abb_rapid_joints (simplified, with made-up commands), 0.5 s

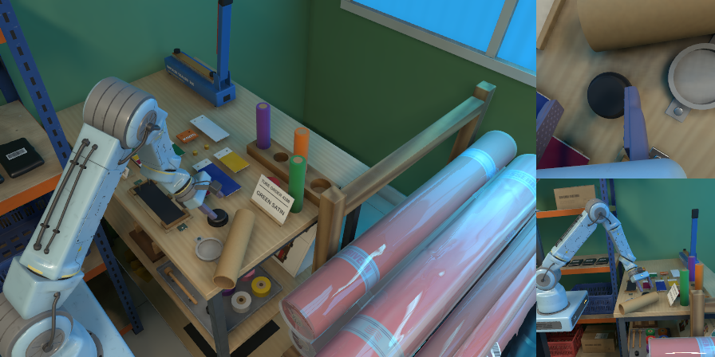R joints -8 40 24 121 -97 59 -49, 522 107 51, 38 -45 -81, -76 -64 0, 66. Torso joints 542. Base. Camera 126 -566 917, 47 54 -69, 75 -66 0
MoveAbsJ [-7.7,39.9,24.4,120.6,-97.5,59.0,-48.9], v10, fine, tool0;
g_MoveTo 66.0;
Set_torso [541.7];
Set_base [0.0,0.0,0.0];

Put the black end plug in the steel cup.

MoveAbsJ [-7.7,40.2,24.4,120.4,-97.4,58.8,-48.9], v10, fine, tool0;
Set_base [0.0,-0.3,0.0];
